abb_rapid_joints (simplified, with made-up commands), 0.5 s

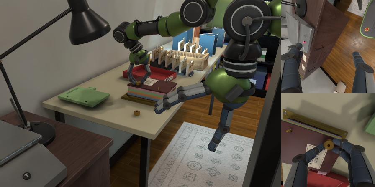R joints 28 10 67 -20 -112 -33, 388 -409 892, 0 0 -100, 100 5 0, 18, tips 0 -17 145, 12 20 146, -12 15 146. L joints -14 -49 136 1 -91 14, 233 219 1027, 59 -1 -81, -81 0 -59, 126, tips 0 75 145, 12 -74 147, -12 -74 147. Torso joints 838. Base. Camera 306 674 1286, 6 -92 -39, -100 -8 3
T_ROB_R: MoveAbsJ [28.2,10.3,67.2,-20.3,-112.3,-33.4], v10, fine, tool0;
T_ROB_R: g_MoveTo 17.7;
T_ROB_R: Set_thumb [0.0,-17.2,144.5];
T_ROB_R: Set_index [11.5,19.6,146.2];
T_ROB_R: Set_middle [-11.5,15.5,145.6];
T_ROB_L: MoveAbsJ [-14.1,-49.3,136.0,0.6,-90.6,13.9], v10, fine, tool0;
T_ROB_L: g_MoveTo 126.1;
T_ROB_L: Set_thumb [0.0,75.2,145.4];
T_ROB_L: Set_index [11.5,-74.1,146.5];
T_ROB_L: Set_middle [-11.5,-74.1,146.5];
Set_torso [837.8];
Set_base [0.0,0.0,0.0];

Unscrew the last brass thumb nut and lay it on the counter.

T_ROB_R: MoveAbsJ [24.3,4.6,74.5,-34.8,-97.3,-64.2], v150, fine, tool0;
T_ROB_R: g_MoveTo 2.2;
T_ROB_R: Set_thumb [0.0,-9.2,142.6];
T_ROB_R: Set_index [11.5,11.3,144.3];
T_ROB_R: Set_middle [-11.5,10.4,144.6];
T_ROB_L: MoveAbsJ [-14.3,-49.3,136.0,0.6,-90.6,14.0], v10, fine, tool0;
Set_base [-0.1,0.1,0.0];
